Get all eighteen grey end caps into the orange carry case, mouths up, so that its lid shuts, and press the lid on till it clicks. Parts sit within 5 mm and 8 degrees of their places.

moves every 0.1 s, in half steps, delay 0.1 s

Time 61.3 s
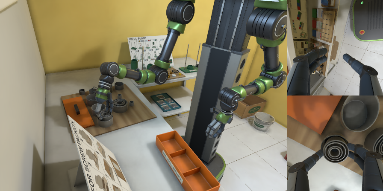C530 R457642444500600500539500592057t500463645i512537647m488538647e530613510 L602665434461589478577545544040t500529645i512472647m488472647e685597480

Rt500498500i500502500m500502500
Rt500497500i500503500m500503500
Rt500497500i500504500m500504500
Rt500488500i500512500m500511500
Rt500487500i500512500
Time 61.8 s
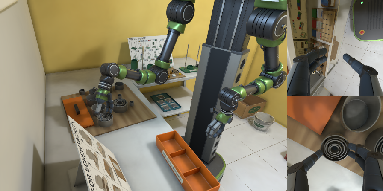C530 R457642444500600500539500592070t500457645i512543647m488544647e530613510 L602665434461589478577545544040t500529645i512472647m488472647e685597480

Ri500508500
hold
Ri500501500
Rt500500501
R502500502
R500510502
R500522502
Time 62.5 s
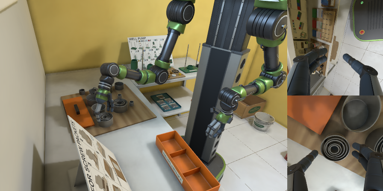C530 R458642444500600500539500592087t500447646i512551647m488551647e530613510 L602665434461589478577545544040t500529645i512472647m488472647e685597480

R500522502
R500516500t500503500i500496500m500496500
Rt500511500i500488500m500488500
R502504500i500488500
Rt500511500i500489500m500489500
